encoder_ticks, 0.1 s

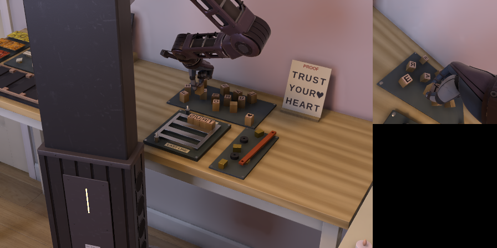R joints 12 48 -69 112 -11 -71 96, 335 -182 904, 0 0 -100, 95 -31 0, 10, tips 13 22 104, 13 53 105, 6 37 54, -8 34 48, -18 34 44. Torso joints 898. Base. Camera -1359 -616 1858, 81 23 -53, 27 -96 -1
2180,2593,1258,3321,1919,1237,3145,10,13,22,104,13,53,105,6,37,54,-8,34,48,-18,34,44,898,0,0,2048

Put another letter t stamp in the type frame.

2090,2607,1238,3386,1820,1199,3185,0,14,37,100,15,40,101,5,37,54,-8,34,48,-18,34,44,898,0,0,2048
